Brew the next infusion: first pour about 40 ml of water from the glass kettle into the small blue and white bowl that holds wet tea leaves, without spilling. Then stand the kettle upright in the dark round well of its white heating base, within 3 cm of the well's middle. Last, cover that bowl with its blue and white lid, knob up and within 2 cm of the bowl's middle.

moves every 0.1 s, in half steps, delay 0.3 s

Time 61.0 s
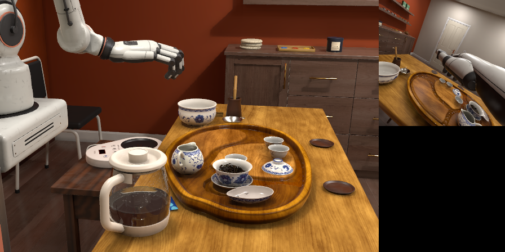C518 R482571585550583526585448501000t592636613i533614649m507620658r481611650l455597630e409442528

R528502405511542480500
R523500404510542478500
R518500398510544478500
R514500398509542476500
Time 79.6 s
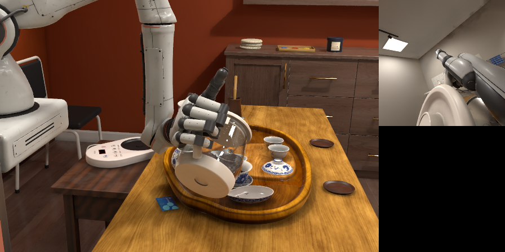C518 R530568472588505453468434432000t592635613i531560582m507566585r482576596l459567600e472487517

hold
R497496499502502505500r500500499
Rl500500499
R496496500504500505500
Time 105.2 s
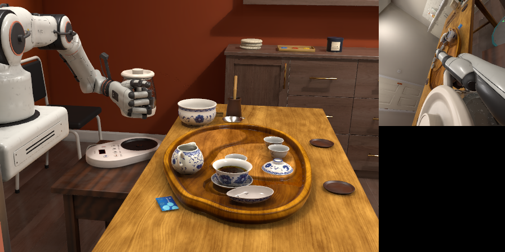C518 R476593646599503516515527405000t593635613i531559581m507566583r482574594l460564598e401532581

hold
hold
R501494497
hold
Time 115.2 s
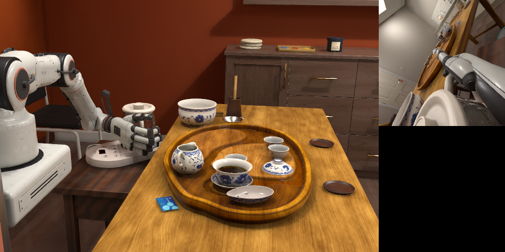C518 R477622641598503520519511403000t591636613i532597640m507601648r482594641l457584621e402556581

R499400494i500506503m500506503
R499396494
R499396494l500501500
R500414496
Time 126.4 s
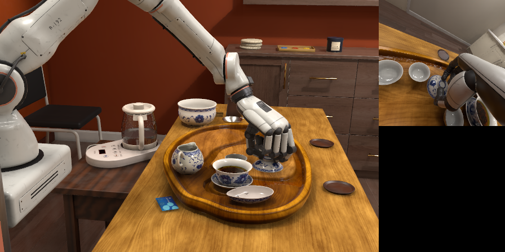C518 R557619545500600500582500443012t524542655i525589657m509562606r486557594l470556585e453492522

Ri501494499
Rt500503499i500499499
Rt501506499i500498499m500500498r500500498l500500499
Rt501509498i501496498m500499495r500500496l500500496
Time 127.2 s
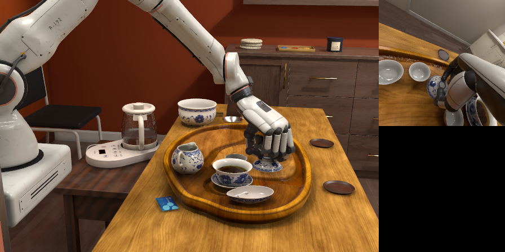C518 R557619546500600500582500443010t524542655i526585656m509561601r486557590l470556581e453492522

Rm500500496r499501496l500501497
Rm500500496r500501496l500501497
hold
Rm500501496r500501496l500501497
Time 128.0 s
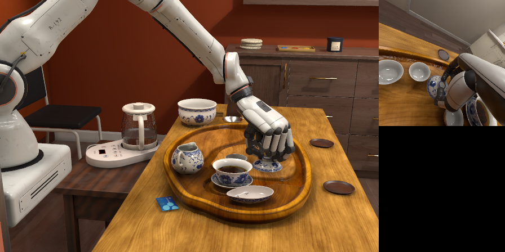C518 R557619545500600500582500443010t524542655i525585657m509562591r486558581l469559574e453492522

R498446501i501497499m500501501r499502501l501499501
R497440497m500499504r500500502l501498502
R486436484t500504498i500496498r500500503l501499503
R473438468m500499503l501499502
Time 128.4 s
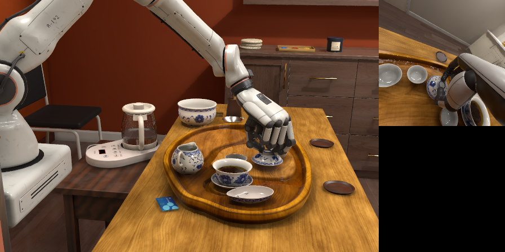C518 R557611545500600500582500443011t524542655i526585657m509564590r486560580l469559573e450488520

R458458449r500500501
R445480435t501505498m500500499r500500499
R438496429t501506498i501495498m500501498r500501498l500501498
R438498429i501494498m500501497r500501497
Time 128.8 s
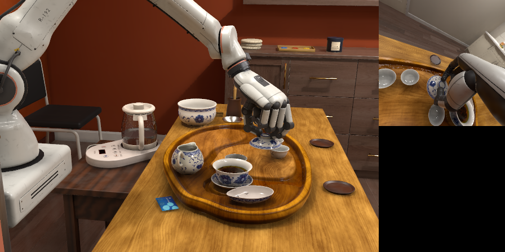C518 R552599539500600500582500443011t524542655i525585657m509562594r486560584l470558576e442480515

R441500432t501507497i501494497m500501497r500501497l500501498
R444500437l500501498
R452504447i501494497
R463508457m500500499r499501499
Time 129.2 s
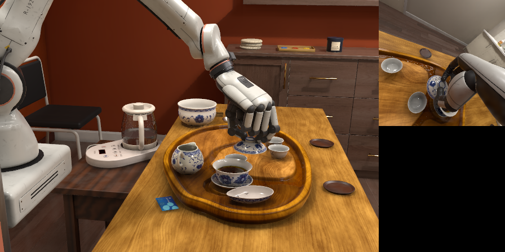C518 R539598524500600501582500443011t524542655i525585657m509564591r486560581l469559574e431472507

R477516473
R488520488
R494514496
Rt500505498i501496498
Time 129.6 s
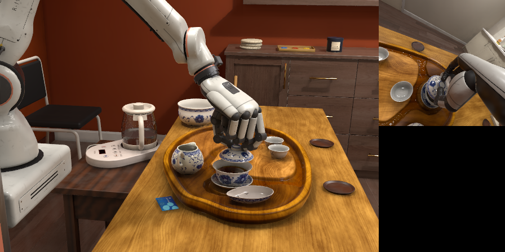C518 R531600514500600501582500443011t525543655i525585657m509564589r485561580l469559572e425469503

Rt500503499i500497499m500500501r500500501l501499501
Rm500499503r500499502l501499502
Rm500499504r500499503l501499503
R497502499m500499504r500499503
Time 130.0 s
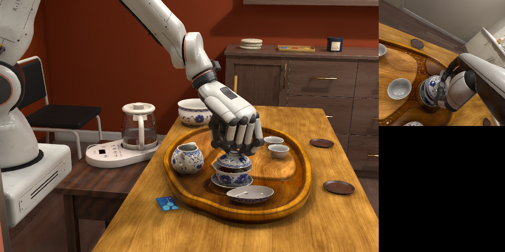C518 R530602514500600500582500443011t524542655i525585657m509564589r485561580l469559572e426469503

R497504497
R495506498
R495506498
R496506500i501496498m500500501l501499501
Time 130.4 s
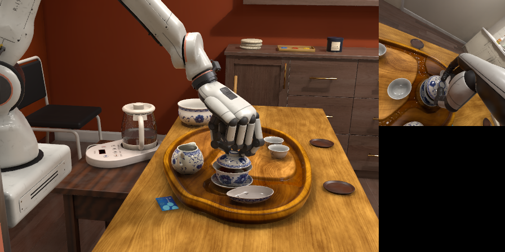C518 R530603514500600500582500443011t524542655i525585657m509562594r486560584l469558575e426470503

R497506499
R500506500
R500508500
R498508501
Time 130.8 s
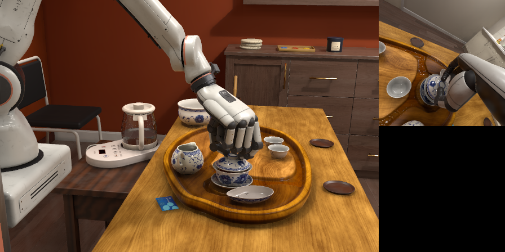C518 R529605513500600500582500443010t524542655i525585657m509562595r486559584l469557576e427470503

R498508501
R498506501
R498498501
Rt501505499m500500499
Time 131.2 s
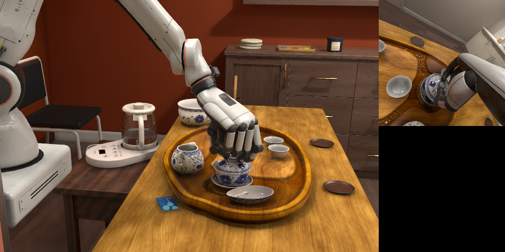C518 R529607513500600500582500443011t524542655i525585657m509562595r486559584l469557576e428471504

Rr500500499l500501499
hold
Rm500500499
hold
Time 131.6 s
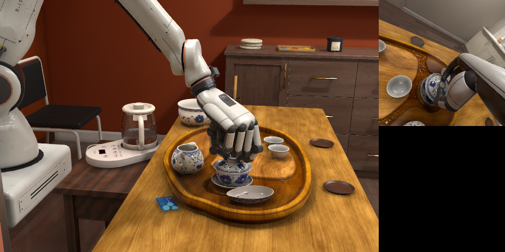C518 R529607513500600500582500443011t524542655i525585657m509562594r486559584l469557576e428470504

Rt500504499i500497499l501500500
hold
Rt501504499m500500501r500500501l501499501
hold
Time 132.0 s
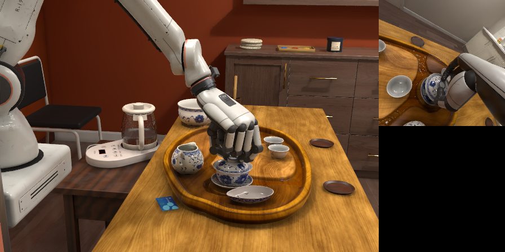C518 R529606513500600500582500443011t524542655i525585657m509562593r486559583l469558575e428470504

hold
Rt500502499i500498499
Rt500501500i500499500
Rt500499500i500501500m500500499r500500499
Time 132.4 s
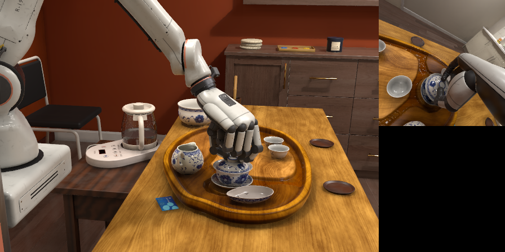C518 R529606513500600500582500443011t524542655i525585657m509562594r486559584l469557576e428470504

Rt500498500i500502500
Rt500498500i500502500
Rt500497500i500503500
Rt500496500i499507500m500500504r500499503l500500502
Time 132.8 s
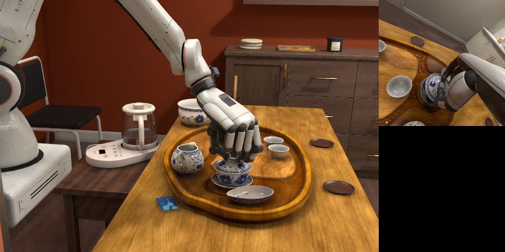C518 R529606513500600500582500443013t524541655i525587657m509562594r486559584l469557576e428470504

Rt500498500m500499508
Rt500501500m500500508l500499502
Rm500500507r500500503l500500502
R499494498t500500499i500502499l500500502
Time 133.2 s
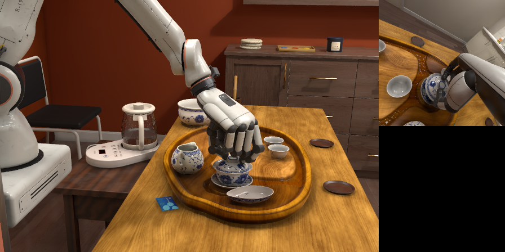C518 R529607513500600500582500443019t524537655i524593657m509562597r486558586l469557578e428470504

R497482499m500500503r500500503l501500502
R496466502t500497500i500503500r500500503l501500502
R490450507r500500503l501500502
R483438512t500497500i500503500r500500503l500500502
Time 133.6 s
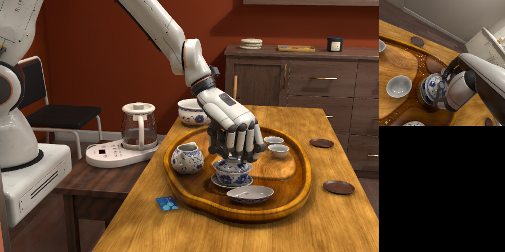C518 R529605513500600500582500443020t524538654i524595656m509562604r486558589l469557580e427470503

R471428519i499502500r500499502l500500502
R463424525r500499502l500499502
R459426527
R461436526l501499501
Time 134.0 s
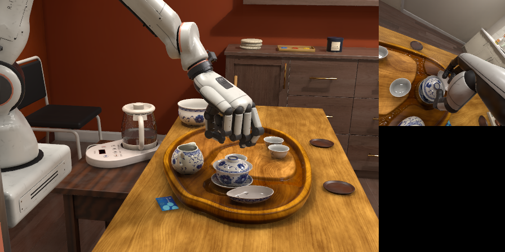C518 R526592516501600500582500443024t524535654i524599656m509562605r486558593l469557583e417466501

R470452520
R480470513
R490486507
hold
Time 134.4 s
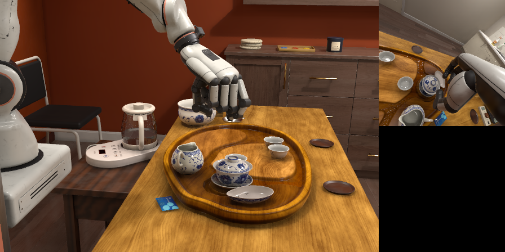C518 R518578521501600500582499443025t524534654i523599657m509562605r486557594l470555584e405464497

hold
hold
hold
hold
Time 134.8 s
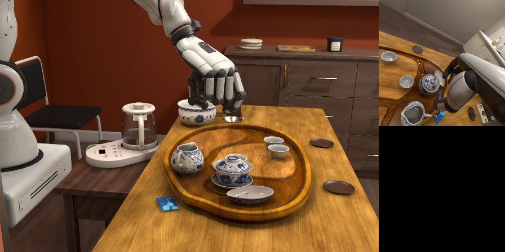C518 R517576522500600500582500443025t524534654i523599657m509562605r486557594l470555584e404464497

hold
hold
hold
hold
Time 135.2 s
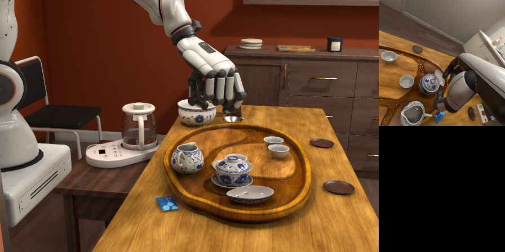C518 R517576522500600500582500443025t524534654i523599657m509562605r486557594l470555584e404464497

hold
hold
hold
hold
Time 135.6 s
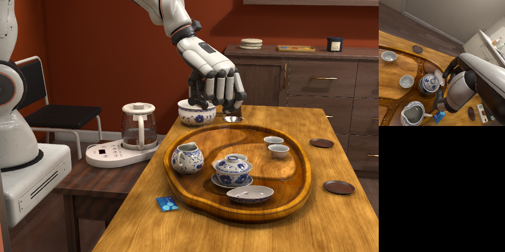C518 R517576522500600500582500443025t524534654i523599657m509562605r486557594l470555584e404464497

hold
hold
hold
hold
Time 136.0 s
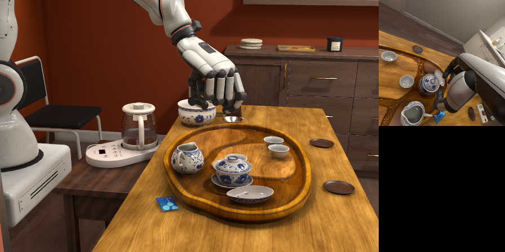C518 R517576522500600500582500443025t524534654i523599657m509562605r486557594l470555584e404464497

hold
hold
hold
hold
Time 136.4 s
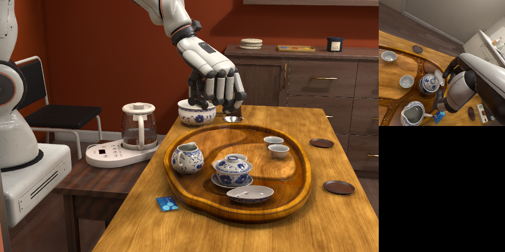C518 R517576522500600500582500443025t524534654i523599657m509562605r486557594l470555584e404464497

done
